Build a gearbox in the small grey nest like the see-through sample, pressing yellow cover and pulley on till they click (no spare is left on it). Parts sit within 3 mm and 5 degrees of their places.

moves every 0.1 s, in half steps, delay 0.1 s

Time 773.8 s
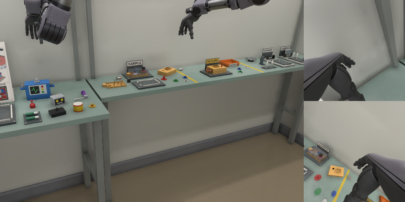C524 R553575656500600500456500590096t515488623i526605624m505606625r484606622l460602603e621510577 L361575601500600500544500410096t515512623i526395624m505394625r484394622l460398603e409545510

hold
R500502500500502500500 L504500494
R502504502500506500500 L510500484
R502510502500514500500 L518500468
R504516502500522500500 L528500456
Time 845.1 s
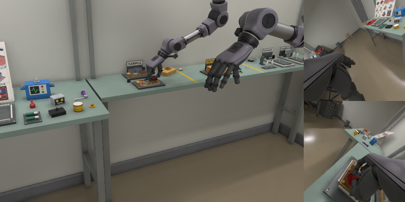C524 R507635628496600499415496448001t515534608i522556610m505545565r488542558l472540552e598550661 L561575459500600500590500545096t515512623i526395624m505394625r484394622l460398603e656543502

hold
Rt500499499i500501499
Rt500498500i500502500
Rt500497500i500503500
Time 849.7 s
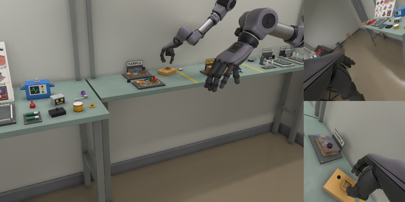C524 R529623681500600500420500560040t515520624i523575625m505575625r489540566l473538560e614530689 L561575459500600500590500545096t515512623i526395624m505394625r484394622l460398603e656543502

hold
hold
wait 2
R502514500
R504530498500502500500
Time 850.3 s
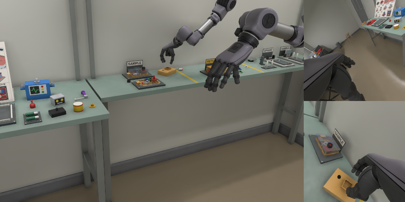C524 R529623681500600500420500560042t515519624i523575625m505575625r489540566l473538560e614530689 L561575459500600500590500545096t515512623i526395624m505394625r484394622l460398603e656543502

R504542496
R502544498t500502500i500499500m500499500
R502532500t500505500i500496500m500495500
R500514502t500505500
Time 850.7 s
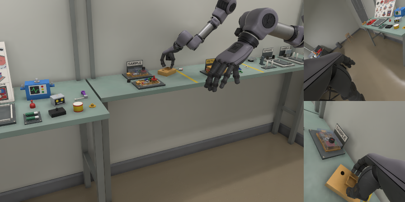C524 R530631680500600500420500561041t515519624i523575625m505575625r489540566l473538560e613535684 L561575459500600500590500545096t515512623i526395624m505394625r484394622l460398603e656543502

R500504500t500504500i500496500m500495500
Rt500504500i500496500m500495500
Ri500496500m500495500
Rt500504500i500496500m500500501
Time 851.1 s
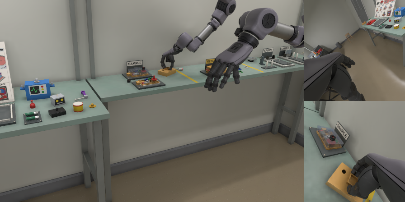C524 R530633681500600500420500561031t515524624i523570625m505569625r489540566l473538560e612536683 L561575459500600500590500545096t515512623i526395624m505394625r484394622l460398603e656543502

Rt500499500i500496500m500501500
Rt500501500i500499500m500499500
Rt501506498i500498499m500495498r500500499l500500499
Rt501513497i500496499m500493498r500500497l500500497
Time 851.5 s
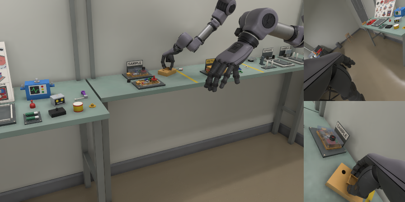C524 R530633681500600500420500561029t515524625i522567625m505568626r489540566l473538560e612536683 L561575459500600500590500545096t515512623i526395624m505394625r484394622l460398603e656543502

Rt501515496i500494498m500493497
Rm500493498r500500497
R500498500i499493499r500500497l500500498
R500490500l500500498
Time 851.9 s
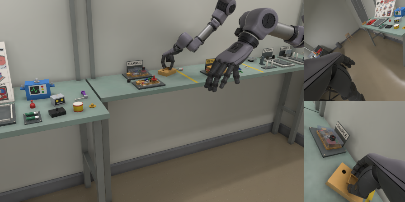C524 R530633681500600500420500561025t515526624i522567625m505567625r489540563l473538557e612536683 L561575459500600500590500545096t515512623i526395624m505394625r484394622l460398603e656543502

R500480500r500500497l500500498
R496470494500494500500r500500497l500500498
R490462486502484500500
R484468476500466500500r500501498l500501498
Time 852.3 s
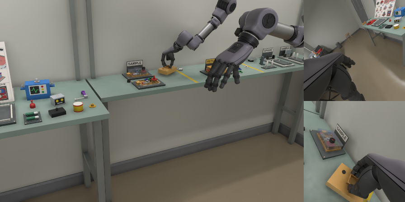C524 R530629680500600500419500559025t515527624i522567626m505567625r489540559l473538555e614534685 L561575459500600500590500545096t515512623i526395624m505394625r484394622l460398603e656543502

R480478466500448500500
R479486462500438500500
R475488456500436500500r500501498l500501498
R473488456498436500500
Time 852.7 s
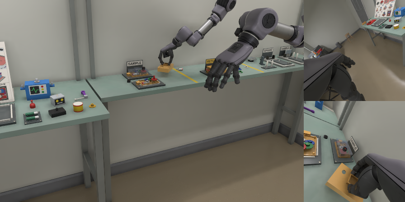C524 R526624673500600501404500528025t515527624i522567626m505567625r488541558l473539553e613530689 L561575459500600500590500545096t515512623i526395624m505394625r484394622l460398603e656543502

R473488456498436500500
R473488456500436500500
R473488456500436500500
R475488458500436500500
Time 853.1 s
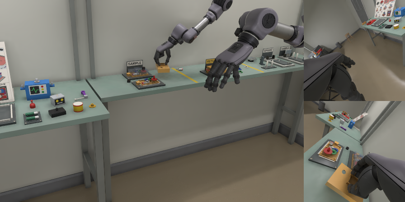C524 R520621663500600500402500479025t515527624i522567626m505567625r488542556l472539551e608530692 L561575459500600500590500545096t515512623i526395624m505394625r484394622l460398603e656543502

R473486456500434500500
R475488456500436498500
R477488456500436498500
R475488456500434498500
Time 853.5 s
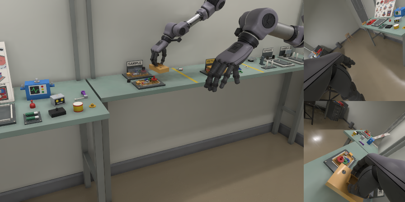C524 R514619653500600501423500436025t515527624i522567626m505567625r488542556l472539551e597531696 L561575459500600500590500545096t515512623i526395624m505394625r484394622l460398603e656543502

R475488454500434498500
R475488456498436498500
R475488456498436498500
R475488458500434498500
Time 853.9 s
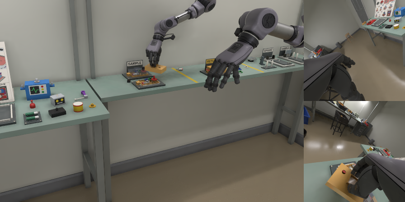C524 R508616643500600500463500407025t515527624i522567626m505567625r488542556l472539551e583533694 L561575459500600500590500545096t515512623i526395624m505394625r484394622l460398603e656543502

R475488456500434498500
R475490458500438498500
R477490458500440498500
R481494464502446500500
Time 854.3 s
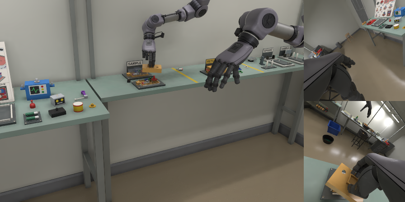C524 R503614634500600500511500401025t515527624i522567626m505567625r488542556l472539551e570541683 L561575459500600500589500545096t515512623i526395624m505394625r484394622l460398603e656543502

R484500474502456500500
R490510484500472498500
R494518490500486498500
R498520496
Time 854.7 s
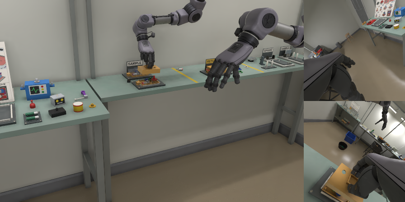C524 R499614627500600499542500409025t515527624i522567626m505567625r488542556l472539551e560546669 L561575459500600500589500545096t515512623i526395624m505394625r484394622l460398603e656543502

R500516498
R500510500
hold
R500502500
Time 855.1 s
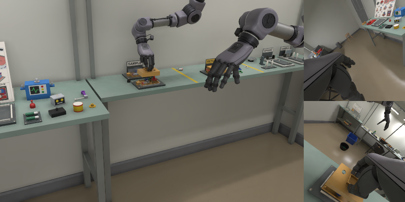C524 R499617627500600500544500410025t515527624i522567626m505567625r488542556l472539551e559546665 L561575459500600500590500545096t515512623i526395624m505394625r484394622l460398603e656543502

hold
hold
hold
hold
R500510502502498498500
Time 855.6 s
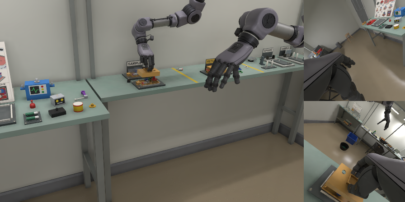C524 R499617627500600500544500410025t515527624i522567626m505567625r488542556l472539551e559547665 L561575459500600500590500545096t515512623i526395624m505394625r484394622l460398603e656543502

R500520502502498494500
R500526498t502513497i499493497r500501500l500501500
R500526500
R500524500
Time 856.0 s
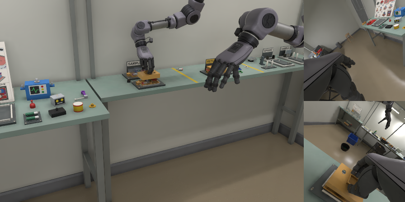C524 R499622627503600501545499411025t515526624i522567625m505567625r488542556l472540551e557547662 L561575459500600500590500545096t515512623i526395624m505394625r484394622l460398603e656543502

R500518500
R500514500
R500512500
R498510500
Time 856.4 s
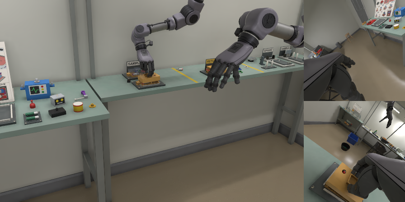C524 R499626627503600501545499411025t515526624i522567625m505566625r488543556l472540551e556547660 L561575459500600500590500545096t515512623i526395624m505394625r484394622l460398603e656543502

R500510500
R500508500
R500506500
hold
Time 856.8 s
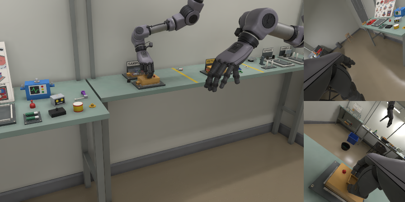C524 R499628627503600501545499411025t515526624i522567625m505566625r488543556l472540551e556547658 L561575459500600500590500545096t515512623i526395624m505394625r484394622l460398603e656543502

hold
R502508500
R502516500
R502522500
R504526500i500494499
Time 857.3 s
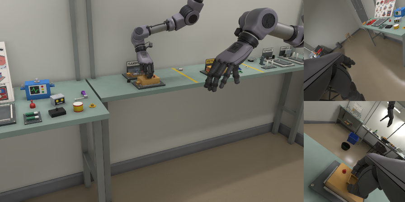C524 R499628627503600501545500411025t516527624i522567625m505567625r488543556l472540551e555547658 L561575459500600500590500545096t515512623i526395624m505394625r484394622l460398603e656542502

R504530500
R504534500
hold
R502500496500500500500
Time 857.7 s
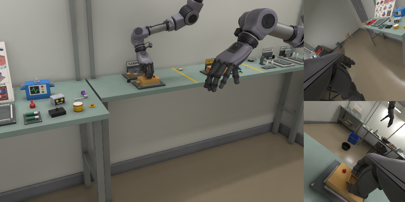C524 R498629627503600501546500411025t516527623i522568625m505567624r488543556l472540551e555547657 L561575460500600500590500545096t515512623i526395624m505394625r484394622l460398603e656542502

hold
hold
hold
R500502500
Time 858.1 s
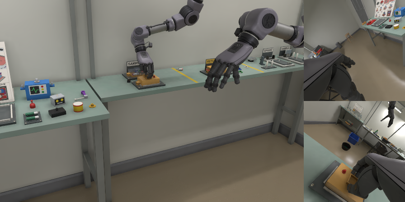C524 R499628626503600501546500411025t516526624i522567625m505566625r488543556l472540551e555548657 L561575459500600500590500545096t515512623i526395624m505394625r484394622l460398603e656543502

hold
R500500500
R500496500
hold
R500496500
hold
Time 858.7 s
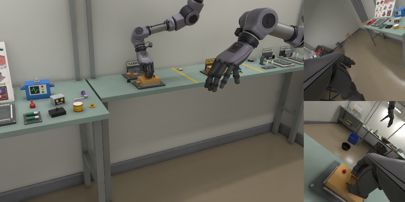C524 R499628627503600501546500411025t516526624i522567625m505566625r488543556l472540551e555547658 L561575459500600500590500545096t515512623i526395624m505394625r484394622l460398603e656543502

hold
L500502500
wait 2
L500500500
Rt502514497
R500502500
R500504500
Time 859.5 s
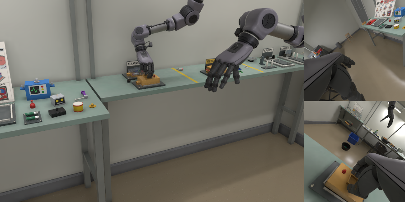C524 R499628627503600501546500411025t516526624i522567625m505566625r488543556l472540551e555547658 L561575459500600500590500545096t515512623i526395624m505394625r484394622l460398603e656543502

R500504500
hold
R498502498
hold
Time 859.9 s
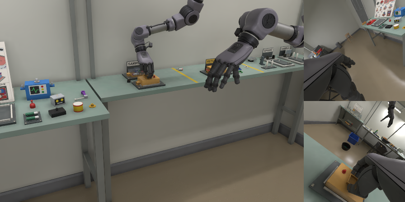C524 R499628627503600501546500411025t516526624i522567625m505566625r488543556l472540551e555547658 L561575459500600500590500545096t515512623i526395624m505394625r484394622l460398603e656543502

hold
Rt501511497i500496499m500494498
Rt500504499i500498499m500498499
R500500500t500499500i500501500m500501500
hold
Rt500499500i500501500m500501500
Ri500501500m500501500
Rt500498500i500503500m500503500
Rt500496500m500504500
hold
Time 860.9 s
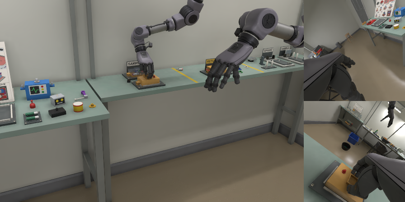C524 R499628627503600501546500411030t516524624i523570625m505569625r488543556l472540551e555547658 L561575459500600500590500545096t515512623i526395624m505394625r484394622l460398603e656543502

R500496500t500498500
R500492500
R500490500r500498504l500498503
R500490500r500499505l501498505
